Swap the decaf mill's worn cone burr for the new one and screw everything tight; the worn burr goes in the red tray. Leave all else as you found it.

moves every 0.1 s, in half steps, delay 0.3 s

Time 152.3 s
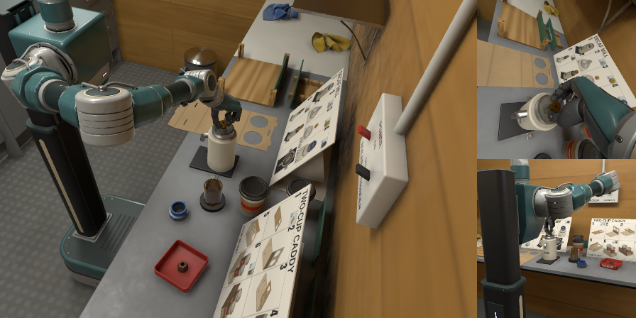C547 R500686460500600500578500563020t515528625i524564625m507564626r490540566l479539560e443614375

R498500501499596498500t501517495i499492496m500492497r500500498l500501498
R500500500499610498500t503526491i498488495m500487495r500500497l501500497
R500498500497614499500t503526490i497486494m500486494r500500497l501500497
R500498500497614499500m499486494r500500497l501500497
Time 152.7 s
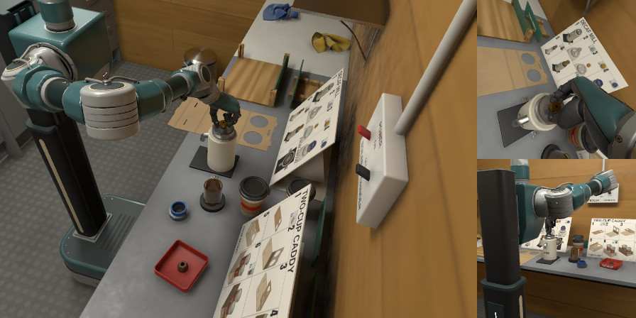C547 R500686460499600500594501535019t515529624i524560626m506565625r490540566l479539560e445613378

R497498499497614499500m499486494r500500497
R497498499497614499500r500500497l500500498e538502593
R497498499497614499500t501525490r500500497l500500498
R497496499497614499500
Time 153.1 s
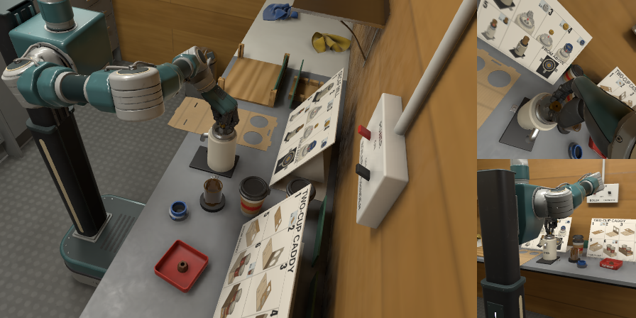C547 R500686460499600501590501457015t516532624i524560625m506563625r490540563l479539556e455613394

R496496500497614499500r500501497l500501498e527564553
R496498500498614501500e520556544
R495498498500612500500e512522542
R494498501499612498500t500525490r499501499l500501499e506504536
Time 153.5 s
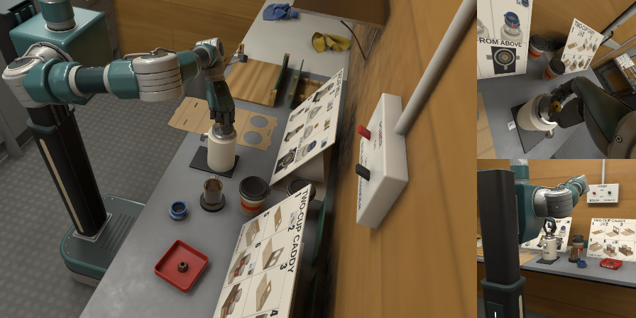C547 R501686460500600500538500408014t516532624i524560625m505563625r490539560l479539554e462616412

R494498501497612499500e504508523
R495498503500614500500
R495498503500614500500i498486495r500502499l500501499
R495498503501614497500e498540455
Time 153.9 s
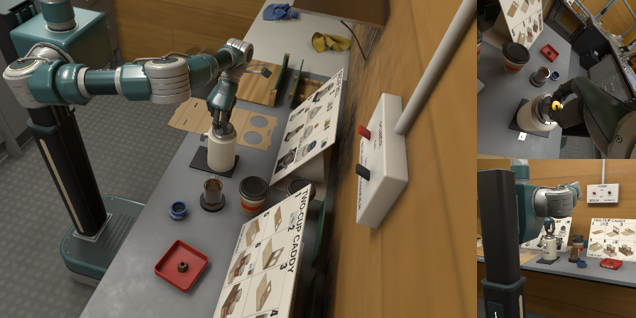C547 R501686460500600500458500409014t516532624i524560625m505563625r490540557l479540552e464623420

R495498503499612498500
R495500503501614497500
R496500505501614497500
R496500505501614497500e469514403
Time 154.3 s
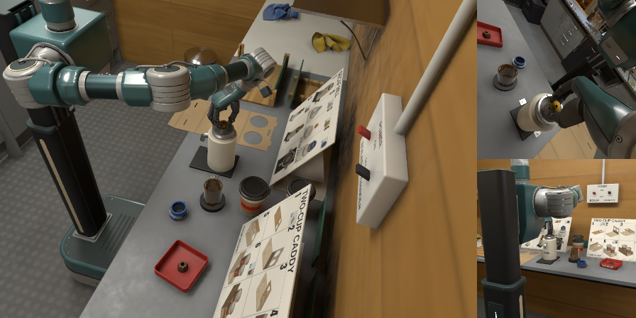C547 R501686460500600499402500480014t516532624i525559625m505563625r490542556l478542551e465628416

R498500505502614499500
R498500505502614499500t501526490i497489496
R498500505501612497500t501524491i497490496m500488495
R498498505499594498500t500518494i498493497m500491496
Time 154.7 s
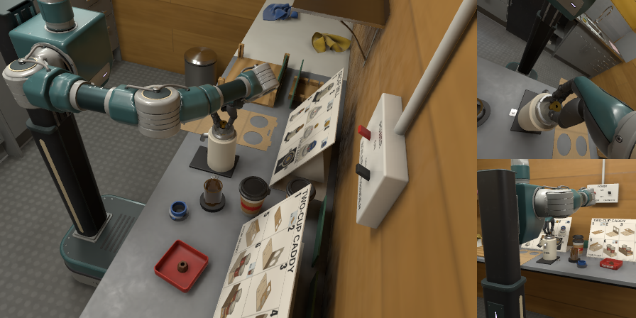C547 R500686459500600499419501559014t515531624i525558625m505563625r490543556l478542551e460631398

R500498504502570499500
R500500504502540499500
Rt501521493m500490496
Rt502523491i498491497m500489495
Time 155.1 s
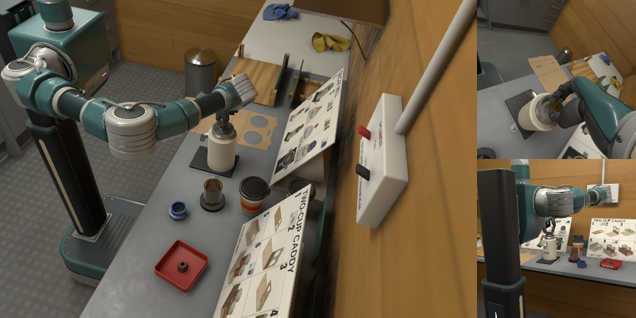C547 R500686460500600499483501599015t514531624i524559625m506563625r490543556l478542551e450627380

Rt503526490i498490496m500487494
Rt502522492i498491497m500489495
R500498504500496500500t501508498i499497499m500496499
R500498504500492500500t500499500i500501500m500501500
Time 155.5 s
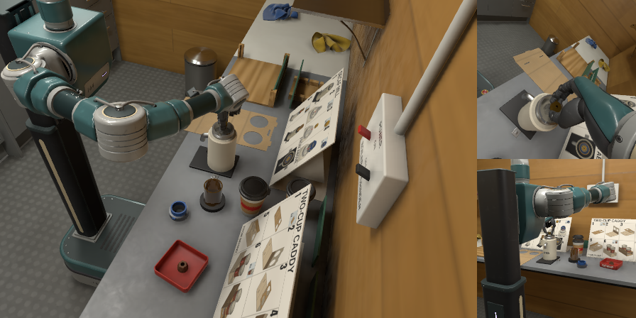C547 R500686460500600500501500600015t514531624i524558625m506563625r490543556l478542551e448625377

R500500504500476500500t500499500i500501500
R499500503500456500500t499499500i500502500m500502500
R501500502500426500500t499499500i500502500m500503500
R500500500500398500500t499496500i500506500m500505500r500500501l500500501
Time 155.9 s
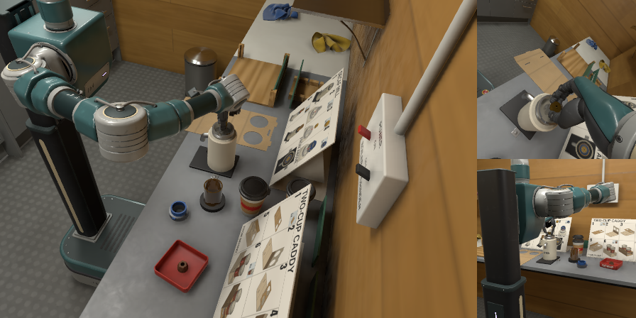C547 R500686460500600500499500600017t515529624i524559625m506563625r490543556l478542551e448626378

R499500503500386500500t500492500i500511500m500507500r500500503l500498504
R497498504500382500500t500494500i499511500r500499503l500499503
R496498502499382503500t501497500i499506500r500498506l501498505
R498498501499382503500t501500500i500501500r500499504l500500503
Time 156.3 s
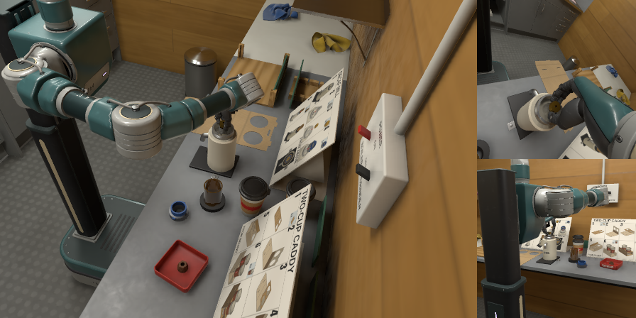C547 R500686460500600500462500592022t514527624i524562625m506566625r490543556l478542551e455631387

R498498501499384503500r500500504l500500503
R496496502498384501500r500500502l500500502e514472579
R497496502498382501500r500500502e508454569
R497496499499382503500r500500502e499448548
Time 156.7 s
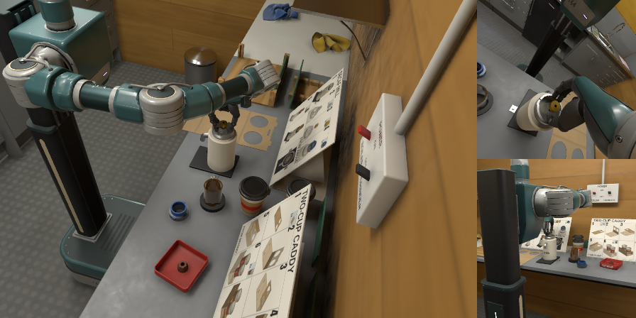C547 R500686460500600500406500534037t515521624i523573625m506572625r490541561l478540556e463632407

R497498499499384503500l501500501
R497500499499386503500r500499501e497486499
R498498501498386501500e496500477
R498498501500386500500l500499501e495502462
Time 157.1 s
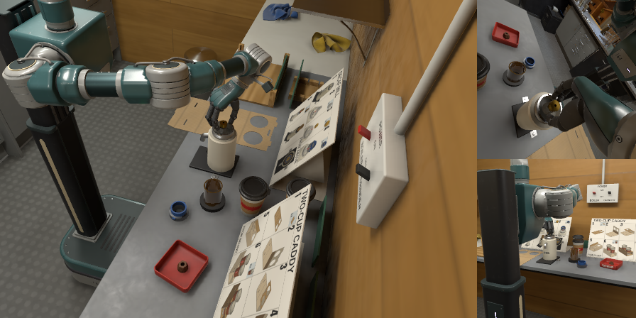C547 R500686460501600500412501452036t515521624i524572625m506572625r490541565l478540558e465624420

R497498502500386500500e486462462
R498500501500388500500e477436458
R498498501500388500500
R497500502501386502500
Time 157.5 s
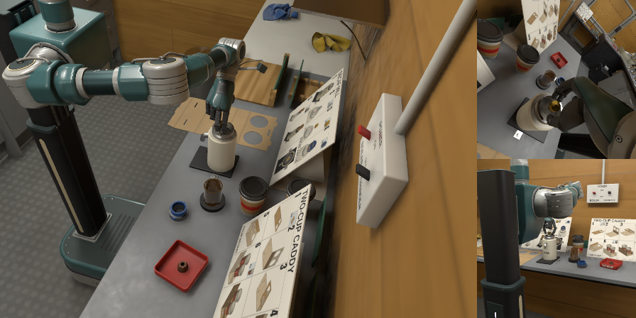C547 R500686460500600500487500401036t515521624i524572625m506572625r490540566l479540559e464622416

R497500499501386502500
R497500499501388502500e460488410
R498498501503388501500
R497498504503388501500
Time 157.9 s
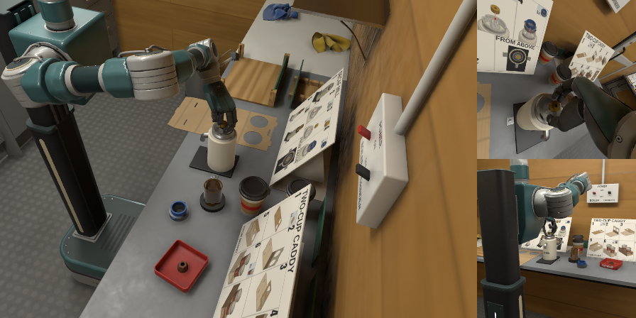C547 R500686460500600500565500424036t515521624i524572625m506572625r490540566l478539560e459612405

R498500501503394501500
R500500500503404501500e458512436
R501500502503414501500
R502500503503428501500
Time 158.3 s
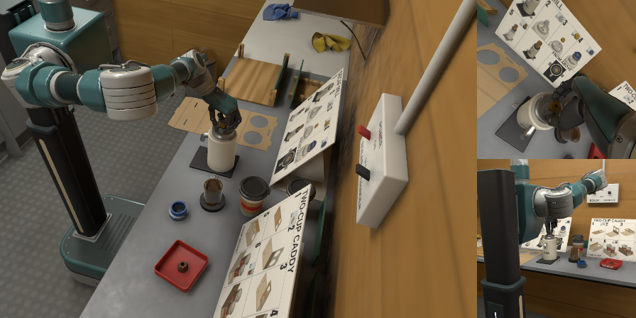C547 R500686460499600499600501496036t515521624i524572625m506572625r490540566l478539560e450611386

R501500502503450501500
R501500502502478499500
R499498503502494499500
hold
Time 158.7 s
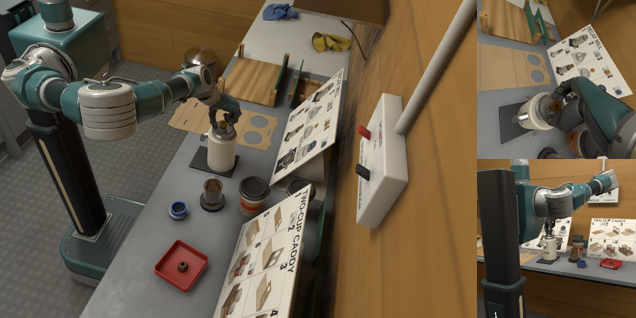C547 R500686460500600499582501557036t515521624i524572625m506572625r490540566l478539560e443613376

hold
hold
hold
Rt500502500i500498500m500498500
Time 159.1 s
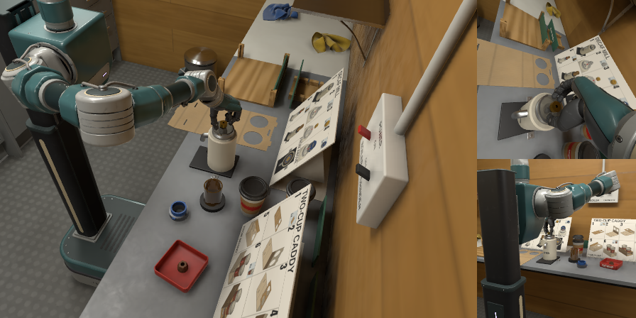C547 R500686460500600500576500565036t515521624i524572625m506572625r490540566l478539560e443614375

R499500503500502500500t500505500i500496500m500495500
Rt500505500i500496500
Rt500505500i500496500m500495500
R498500501500502500500t500504500i500496500m500495500
Rt500504500i500496500m500495500
R499500503498504501500t500504500i500496500m500495500
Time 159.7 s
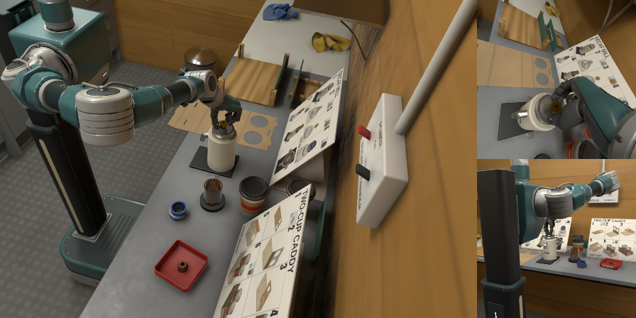C547 R500686460500600500576500564028t515525624i524569625m506568625r490540566l478539560e443614375

R497500504498510501500t500504500i500496500m501500500
R497500504499526498500t500499500i500495500m500501500
R497500504499546498500t500506498i499498499m500496498
R497500504498572501500t502516495i498494498m499490496r500500498l501501498e524512523
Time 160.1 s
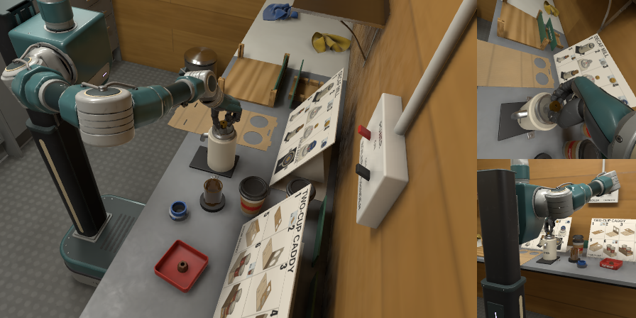C547 R500686460500600500578500563019t515529625i524564625m506563626r490540566l478539560e443614375

R499500503498596501500t503521493i498491497m500489496r500500497
R499498503499608498500t503521493i498490497m500489496r500500497l501500497
R499498503498614497500t503523492i498488496m500489496r500500497l501500497
R499498503497614499500t503526490i498487495m499487494r500500497
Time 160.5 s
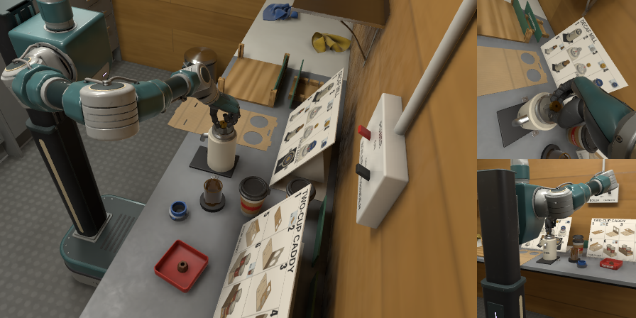C547 R500686460499600500594501535017t514531624i524563625m506563625r490540565l479539559e445614378

R499498503497614499500t503527489r500500497l500500498e544498597
R498498501498614501500r500500497l500500498e537498596
R500496500498616501500l500500498
R500496500498616501500r500501497l500501498e530536570
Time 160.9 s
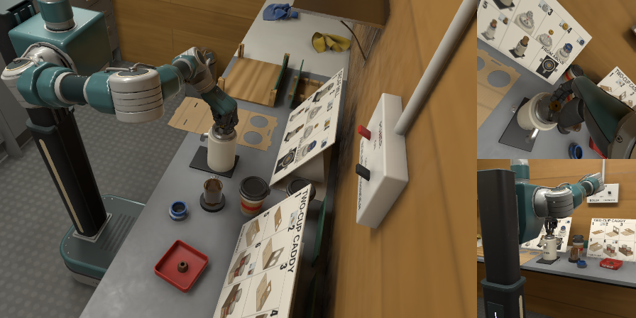C547 R500687460500600501590500457016t515531624i524562625m506562625r490540561l479540556e455614394

R498496501497614499500e527566553
R497498499497614499500e521556546
R497498499498614501500r499501499l500501499e511520544
R497496499498614501500e503494539
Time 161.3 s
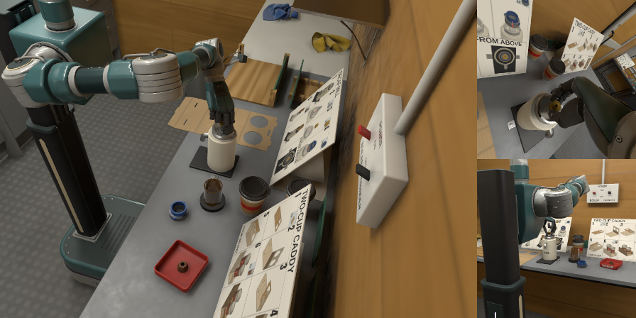C547 R500687460500600501529501404015t516532624i525562625m506562625r490540558l479540553e462617411

R496496500499614498500
R496496500499612498500r500502499l500501499
R496498500500612500500
R496498500500614500500e499536462
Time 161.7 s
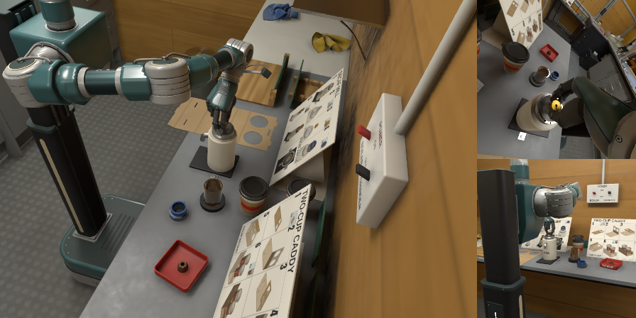C547 R500687460499600500458499409015t516532624i525562625m506562625r490541557l478541552e464623420

R494498501499614498500
R494498501501614497500e486528421
R494498501501614497500
R495498503502614499500
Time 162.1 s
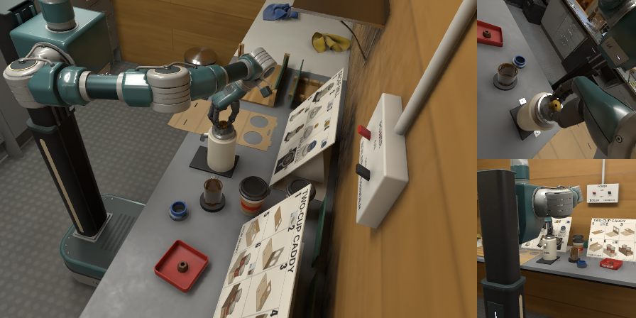C547 R501687460500600499405499470015t516532624i525562625m506562625r490543556l478542551e465629417

R495498503502614499500
R496498505501614497500
R496498505499612498500t501526490m500488495
R496498505502594499500
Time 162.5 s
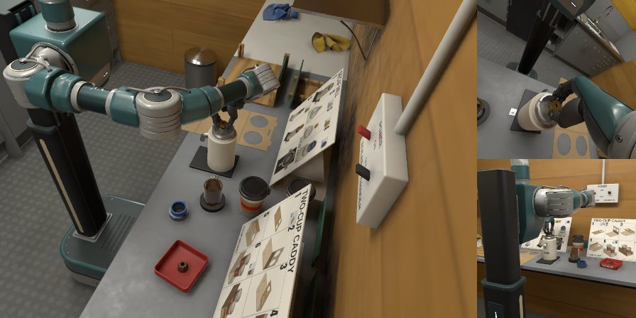C547 R501687460500600499419500559015t516532624i525562625m506562625r490543556l478542551e460632398

R496498505502570499500
R497498506501540497500
hold
hold
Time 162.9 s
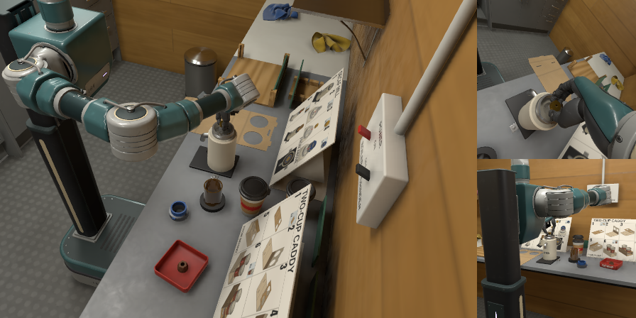C547 R500687460499600499483501599015t515532624i525561625m506562625r490543556l478542551e450628380

hold
R497498506501496497500t502515495i498493498m500493497
R497498506501490497500t500501500i500499500m500499500
R497498504500474500500t500499500i500501500m500501500
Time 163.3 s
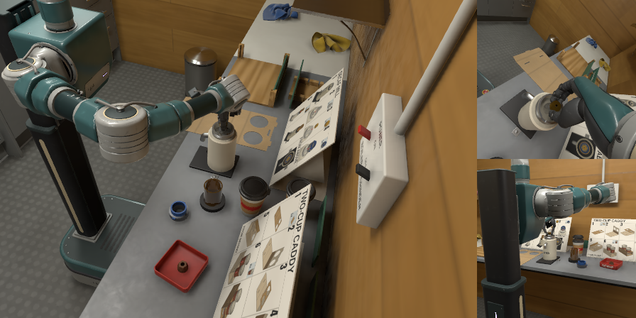C547 R500687460499600500501500600015t514532624i525561625m506562625r490543556l478542551e448626377

R497500504500452500500t500499500i500502500m500502500
R497500504500424500500t500499500i500502500m500502500
R499500503500400500500t500499500i500503500m500503500
R500500504500388500500t500493499i500508500m500507499r500499502l500499501
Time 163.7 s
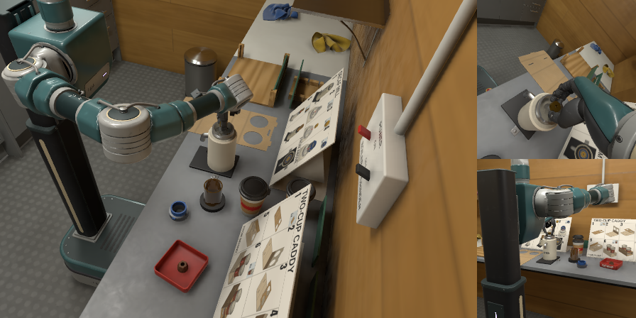C547 R500686460499600500488500599019t515529625i525562625m505563626r490543556l478542551e449627379

R500500504500384500500t500491499m501507499r500498506l501498505
R499500503500384500500t500493500m501505500r500499505l501497505
R498498501500384500500t500498500i499502500r500499503l500499504
R498498501500384500500r500498503l500500503
